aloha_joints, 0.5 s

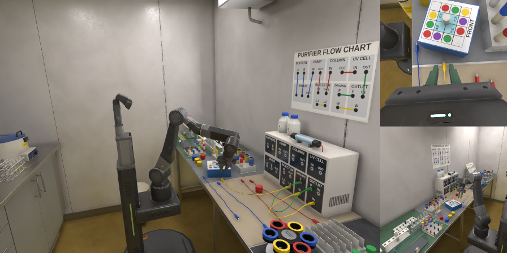R joints 36 29 73 24 97 -127, 430 -232 84, -1 50 -87, 100 1 0, 26. Torso joints 306. Base. Camera -113 -1433 683, 26 94 -23, 96 -28 -4
[0.627, 0.504, 1.271, 0.416, 1.687, -2.221, 0.23, 0.306, 0.000, 0.000, 0.000]

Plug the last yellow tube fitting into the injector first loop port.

[0.627, 0.556, 1.373, 0.427, 1.534, -2.262, 0.23, 0.306, 0.000, 0.000, 0.000]
